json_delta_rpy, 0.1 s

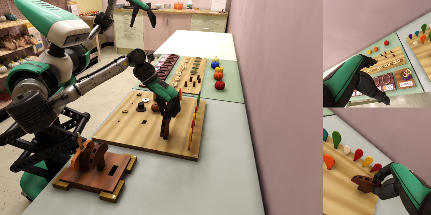R 635 -340 106, 0 0 -100, 96 -27 0, 10, tips 14 35 124, 24 59 125, 6 60 125, -9 40 58, -21 40 53. L 519 196 312, 0 0 -100, -100 0 0, 96, tips 15 12 123, 21 -106 124, 4 -106 125, -13 -107 122, -28 -104 102. Base. Camera 600 -956 502, 2 86 -52, 100 -1 2

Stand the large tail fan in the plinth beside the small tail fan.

{"right": {"position": {"x": 0.2, "y": 0.0, "z": 2.3}, "grip": 0.00, "ring": {"ring_x": -1.0, "ring_y": 0.9, "ring_z": -0.5}}}
